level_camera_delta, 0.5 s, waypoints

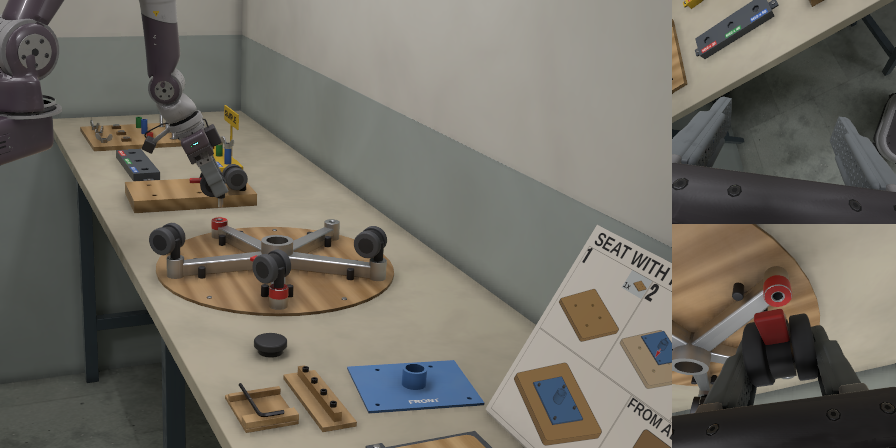R -213 574 1918, 44 89 8, -17 0 99, 51. L -780 479 2210, 64 73 23, -14 41 -90, 94. Base. Camera 1549, 1 32 95, 100 -4 0

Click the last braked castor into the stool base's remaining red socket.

R501506495500500500490 L500500501500500500500 B500500500
